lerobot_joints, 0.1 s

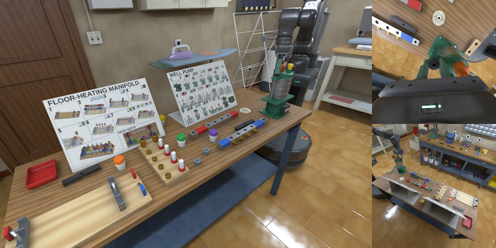R joints -12 51 49 0 80 78, 708 75 1043, 0 0 -100, -91 -41 0, 27. Torso joints 485. Base. Camera 1655 383 1297, -59 -61 -52, -70 71 -4
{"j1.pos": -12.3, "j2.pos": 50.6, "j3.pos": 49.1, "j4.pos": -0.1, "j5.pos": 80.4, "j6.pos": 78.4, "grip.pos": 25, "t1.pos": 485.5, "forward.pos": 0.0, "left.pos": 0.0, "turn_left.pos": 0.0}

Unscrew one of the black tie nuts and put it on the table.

{"j1.pos": -12.4, "j2.pos": 50.5, "j3.pos": 49.1, "j4.pos": -0.1, "j5.pos": 80.5, "j6.pos": 52.1, "grip.pos": 0, "t1.pos": 485.6, "forward.pos": 0.0, "left.pos": 0.0, "turn_left.pos": 0.0}
